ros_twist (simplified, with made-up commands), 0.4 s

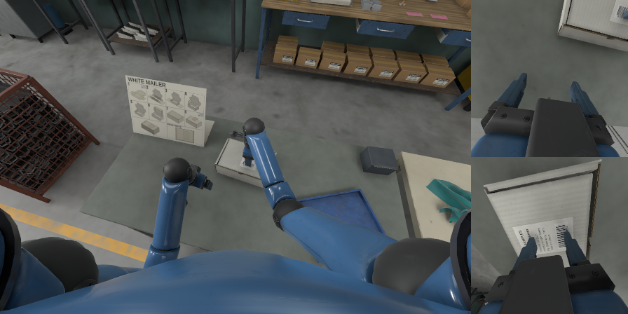R 560 -69 93, 4 -1 -100, -94 33 -5, 56. L 414 147 142, 26 -9 -96, -33 -94 0, 88. Base. Head 0 58. Camera 100 0 841, 53 0 -85, 0 -100 0

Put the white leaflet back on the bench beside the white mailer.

right_twist: {linear: {x: -0.093, y: 0.008, z: 0.122}, angular: {x: -0.14, y: -0.39, z: 0.00}}
right_gripper: {position: 0.078}
left_twist: {linear: {x: 0.000, y: 0.000, z: 0.000}, angular: {x: 0.00, y: 0.00, z: 0.00}}
left_gripper: {position: 0.088}
cmd_vel: {linear: {x: 0.001, y: 0.000}, angular: {z: 0.001}}
head: {pan: 0.00, tilt: 0.00}
